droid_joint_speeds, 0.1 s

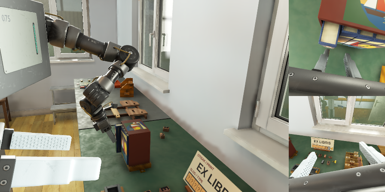R joints -25 49 57 137 -61 4 -115, 410 -427 468, 84 46 -30, 53 -81 24, 110. L joints 73 15 -138 126 -81 -62 55, 357 247 124, 42 13 -90, 32 -95 1, 38. Torso joints 863. Camera 494 -650 611, 1 96 -29, 100 -1 2

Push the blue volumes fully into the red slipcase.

[0.01, 0.01, -0.02, -0.04, 0.00, 0.01, -0.03, 0.00, 0.12, 0.29, 0.14, -0.12, 0.50, 0.08, -0.82, 0.65, -0.002]
